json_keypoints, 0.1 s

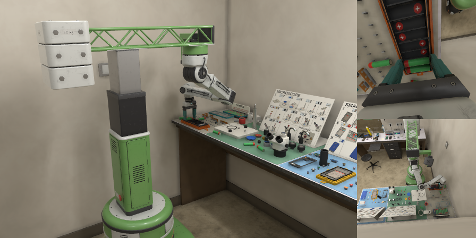R 558 421 39, 0 0 -100, -100 -3 0, 72. Base. Camera -643 -1448 671, 49 83 -28, 86 -51 -3
{"arm": {"points": [557.7, 421.8, 159.4, 603.6, 422.5, 39.4, 511.7, 420.2, 39.4]}, "base": [0.0, 0.0, 0.000]}

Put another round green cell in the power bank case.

{"arm": {"points": [558.3, 420.9, 168.0, 604.4, 421.7, 48.1, 512.4, 419.4, 48.0]}, "base": [0.3, 0.1, 0.000]}
